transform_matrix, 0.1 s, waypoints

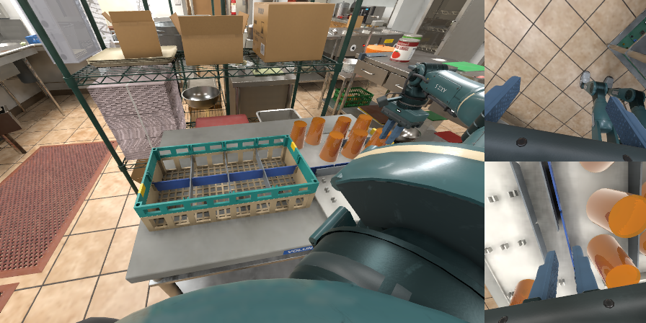R 183 -787 144, 1 0 -100, 88 -48 1, 20. L 374 433 257, 0 0 -100, 0 -100 0, 110. Base. Head -40 42. Camera 94 -54 517, 57 -48 -67, -64 -77 0
right matrix: 0.482 0.876 0.014 0.183 0.876 -0.482 0.003 -0.787 0.009 0.011 -1.000 0.144; gripper: 0.020
left matrix: 1.000 0.001 0.001 0.374 0.001 -1.000 -0.001 0.433 0.001 0.001 -1.000 0.257; gripper: 0.110
base: 0.000 0.000 0.000
head: -0.693 0.732

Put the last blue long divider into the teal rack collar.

right matrix: 0.475 0.880 0.015 0.181 0.880 -0.475 -0.009 -0.799 -0.001 0.018 -1.000 0.089
left matrix: 1.000 0.001 0.000 0.374 0.001 -1.000 -0.001 0.432 0.000 0.001 -1.000 0.257
head: -0.690 0.732
